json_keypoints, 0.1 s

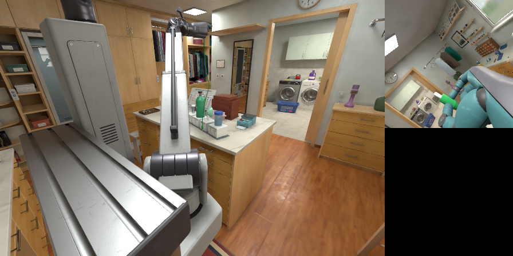R 656 355 1654, 92 38 -1, 38 -92 0, 0, tips 18 37 104, 19 61 104, 7 32 70, -8 29 64, -17 30 56. Base. Camera -224 -299 1475, 69 61 -39, 65 -76 -3
{"arm": {"points": [545.3, 309.5, 1655.2, 652.3, 364.6, 1653.5, 660.0, 346.2, 1653.6], "thumb": [18.0, 37.2, 103.6], "index": [18.7, 60.5, 104.0], "middle": [6.8, 32.1, 69.8], "ring": [-7.8, 29.1, 63.6], "little": [-17.1, 30.5, 56.3]}, "base": [0.0, 0.0, 0.000]}

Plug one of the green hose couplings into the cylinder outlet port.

{"arm": {"points": [544.4, 310.1, 1655.4, 651.5, 365.2, 1653.8, 659.1, 346.8, 1653.9], "thumb": [19.2, 50.3, 94.6], "index": [20.6, 49.0, 97.0], "middle": [6.8, 32.3, 69.2], "ring": [-8.1, 29.3, 62.4], "little": [-16.3, 30.5, 57.4]}, "base": [2.9, 27.5, -0.008]}
